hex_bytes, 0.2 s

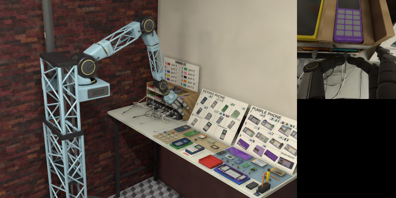R 234 958 2454, 50 80 34, 60 -4 -80, 4, tips 0 -16 158, 30 94 177, 0 11 161, -30 95 177. Camera 1063, 0 34 94, 100 -1 0

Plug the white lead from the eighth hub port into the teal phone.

8078027FD800800800FFF800800800800800800800800800800800800
